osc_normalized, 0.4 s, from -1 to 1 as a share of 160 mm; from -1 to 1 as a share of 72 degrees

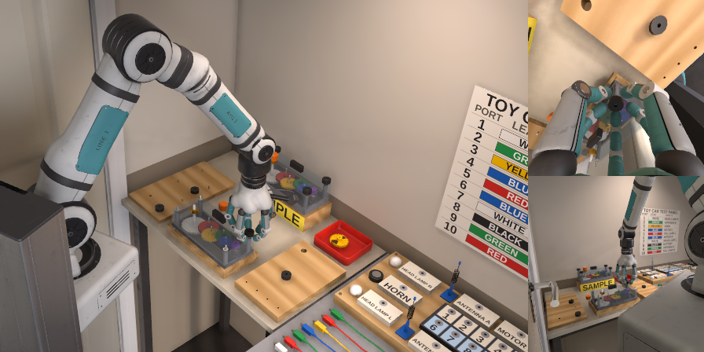R 472 -210 894, 0 0 -100, -79 62 0, 33, tips 0 -25 146, 23 -8 146, 15 20 147, -15 19 147, -23 -7 146. Base. Camera -640 -737 1928, 75 34 -58, 45 -89 7

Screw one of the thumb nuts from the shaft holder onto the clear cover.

[0.001, -0.002, -0.009, 0.000, 0.000, 0.000, 0.60, 0.000, 0.000, 0.000, 0.005, -0.001, 0.008, -0.006, -0.005, 0.000, 0.005, -0.008, 0.003, -0.009, -0.005, 0.005, 0.000, 0.000, 0.000]
